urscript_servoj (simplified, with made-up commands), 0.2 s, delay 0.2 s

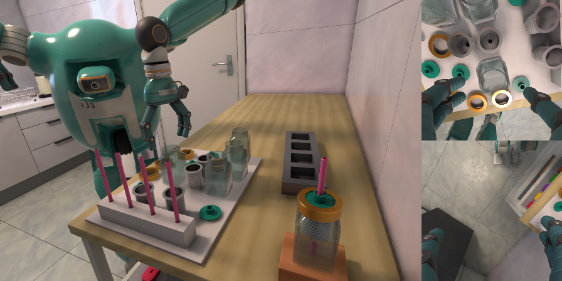R joints 132 75 -99 115 120 -84 -29, 395 -193 302, 0 0 -100, 0 100 0, 126, tips 0 -75 146, 12 74 147, -12 74 147. L joints 112 67 -103 113 -79 68 8, 433 195 138, 0 1 -100, 56 -83 0, 78, tips 0 52 146, 12 -43 147, -12 -43 147. Torso joints 467. Base. Camera 981 178 337, -90 20 -38, 25 96 -8
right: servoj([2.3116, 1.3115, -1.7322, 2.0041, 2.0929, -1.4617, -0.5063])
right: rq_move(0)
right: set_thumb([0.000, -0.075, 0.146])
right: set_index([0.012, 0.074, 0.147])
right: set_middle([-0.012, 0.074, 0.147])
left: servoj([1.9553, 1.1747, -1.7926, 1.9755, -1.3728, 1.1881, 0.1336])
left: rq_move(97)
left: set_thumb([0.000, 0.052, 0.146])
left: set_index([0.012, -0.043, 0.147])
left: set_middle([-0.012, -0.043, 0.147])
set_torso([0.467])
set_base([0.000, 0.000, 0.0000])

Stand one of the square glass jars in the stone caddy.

right: servoj([2.3116, 1.3113, -1.7322, 2.0032, 2.0931, -1.4619, -0.5068])
left: servoj([1.9377, 1.1666, -1.7962, 1.9579, -1.3830, 1.1762, 0.1360])
left: rq_move(124)
left: set_thumb([0.000, 0.041, 0.145])
left: set_index([0.012, -0.035, 0.146])
left: set_middle([-0.012, -0.035, 0.146])
